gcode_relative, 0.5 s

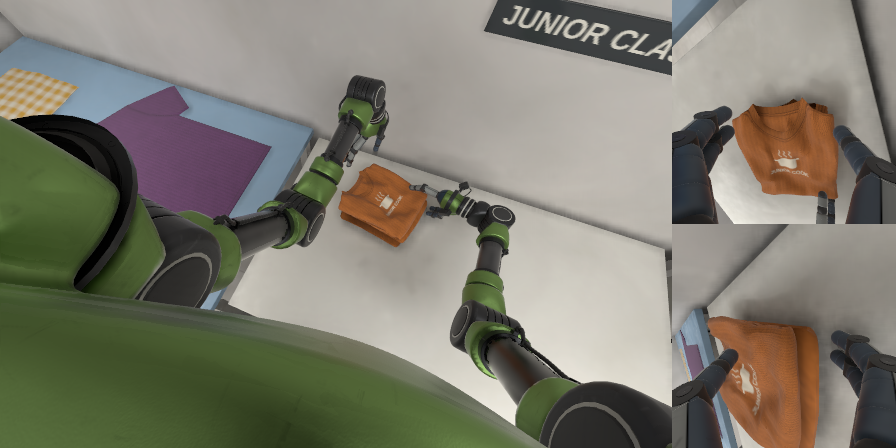R 621 -74 62, 28 61 -74, -10 -74 -66, 101, tips 0 -60 146, 12 58 147, -12 59 147. L 647 160 162, -22 12 -97, 83 -49 -25, 109, tips 0 64 146, 12 -63 146, -12 -62 147. Base. Camera 90 22 883, 38 15 -91, 38 -93 0

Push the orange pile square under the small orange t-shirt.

T1 G91 G1 X0.8 Y5.8 Z-1.1 A0.0 B0.0 C0.0 S101.5
T2 G91 G1 X0.0 Y0.0 Z0.0 A0.0 B0.0 C0.0 S109.0
